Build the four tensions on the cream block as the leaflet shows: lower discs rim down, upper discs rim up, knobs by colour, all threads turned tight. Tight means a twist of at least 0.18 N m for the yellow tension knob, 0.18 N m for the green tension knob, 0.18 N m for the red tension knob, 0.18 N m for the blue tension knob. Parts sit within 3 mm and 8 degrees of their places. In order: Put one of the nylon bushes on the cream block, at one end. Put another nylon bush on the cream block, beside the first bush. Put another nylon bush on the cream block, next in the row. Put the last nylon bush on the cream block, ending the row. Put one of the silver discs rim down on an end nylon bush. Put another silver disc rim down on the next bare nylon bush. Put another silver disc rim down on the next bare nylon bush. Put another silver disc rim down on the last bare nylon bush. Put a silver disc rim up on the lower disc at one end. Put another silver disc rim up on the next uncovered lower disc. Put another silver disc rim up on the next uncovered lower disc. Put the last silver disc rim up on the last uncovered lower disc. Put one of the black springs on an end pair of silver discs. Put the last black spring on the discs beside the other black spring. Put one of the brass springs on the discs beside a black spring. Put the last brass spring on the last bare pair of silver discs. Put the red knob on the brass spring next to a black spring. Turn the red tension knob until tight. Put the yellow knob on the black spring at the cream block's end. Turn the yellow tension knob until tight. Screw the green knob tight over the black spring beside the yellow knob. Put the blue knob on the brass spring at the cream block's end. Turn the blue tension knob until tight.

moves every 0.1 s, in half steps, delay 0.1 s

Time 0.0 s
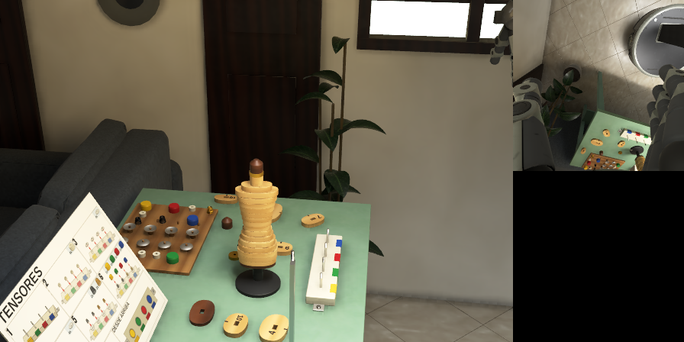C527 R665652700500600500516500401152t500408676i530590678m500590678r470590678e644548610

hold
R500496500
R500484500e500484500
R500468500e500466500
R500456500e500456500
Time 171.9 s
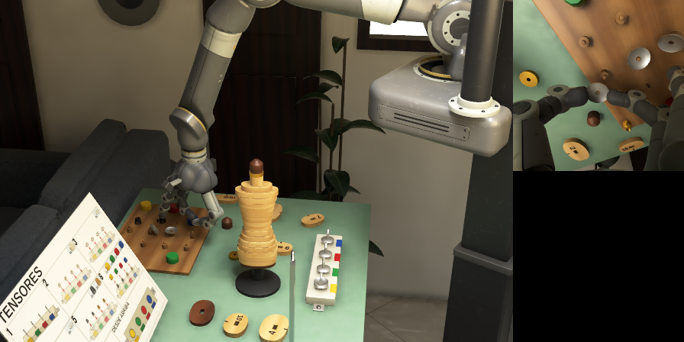C527 R464728638500600501427499568022t500475658i530599675m500521660r470602673e504573613

R600484504500480500500
R604490501500478500500i500497501r500498501
R603492499499478497500
R605494497499478497500
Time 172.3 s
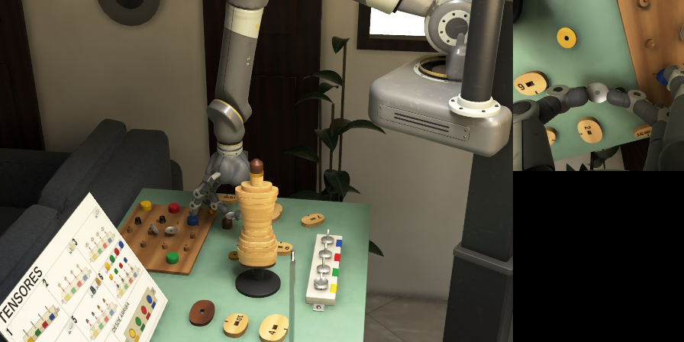C527 R486724639499600501417499555022t500475658i530595676m500521660r470598675e509561623

R605494493501478498500
R602494488500480500500
R603494480498480499500
R598494469499482497500
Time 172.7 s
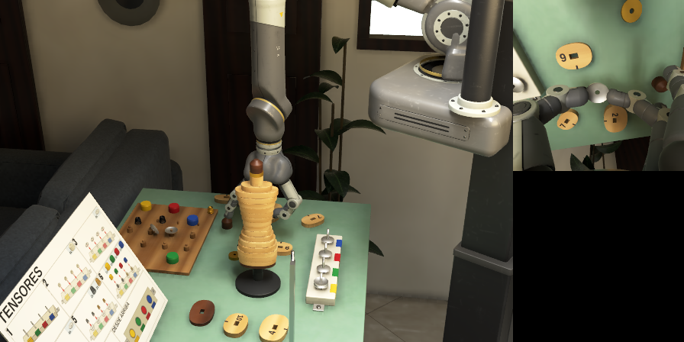C527 R509723636499600501409499541022t500475658i530595676m500521660r470597676e515556634

R594496457501486498500
R584496443501490498500
R574496429
R561496420498506499500
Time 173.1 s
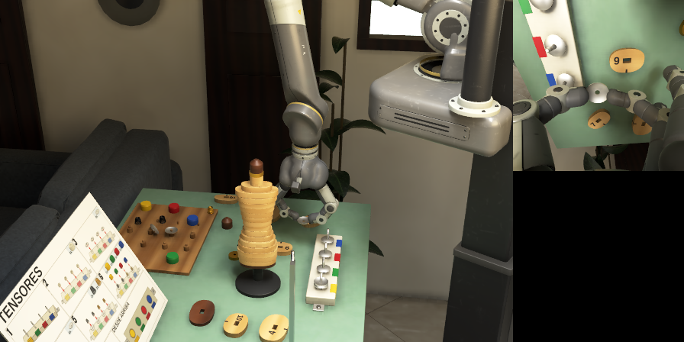C527 R529722626500600501405499531022t500475658i530595676m500521660r470597676e516555637

R548498413498516499500
R530498422501526498500
R514498433501532498500
R503500444500534500500
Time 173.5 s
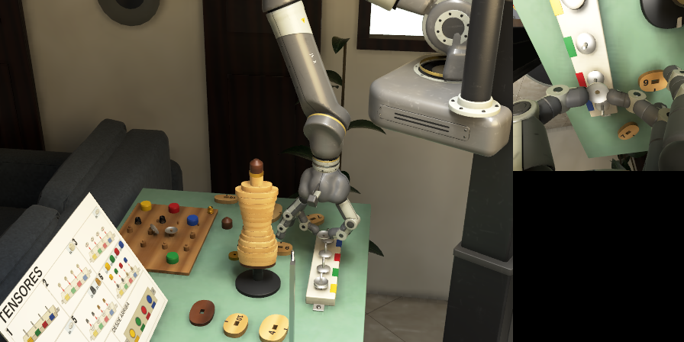C527 R538721608500600501411500545022t500475658i530595676m500521660r470597676e512559630

R500502453498534499500
R497506461498534499500
R494508468500530500500
R493512478499522502500
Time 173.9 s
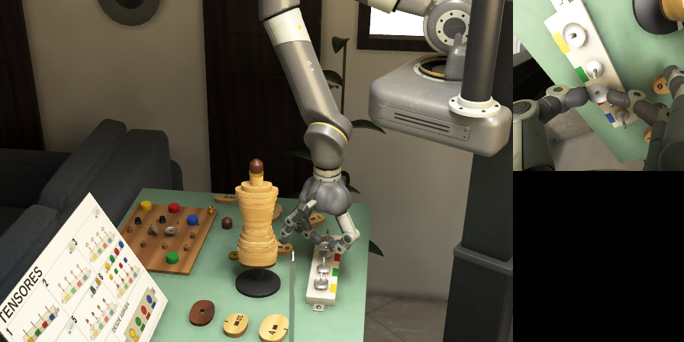C527 R537722598500600500426500567022t500475658i530595676m500521660r470597676e510562626

R497516486499514502500
R498512495
hold
hold
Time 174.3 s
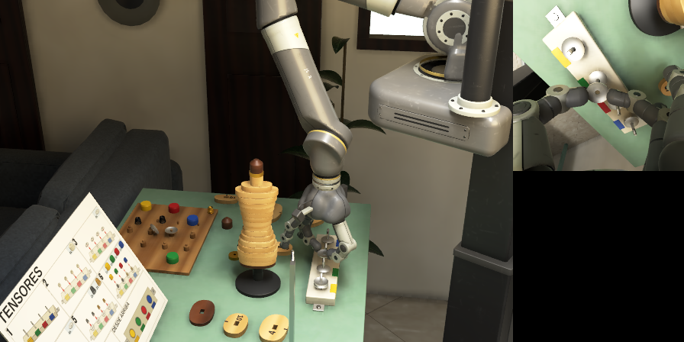C527 R536725595500600500432500573022t500475658i530595676m500521660r470597676e508566626

hold
hold
hold
R499502502498500499500
R499506502
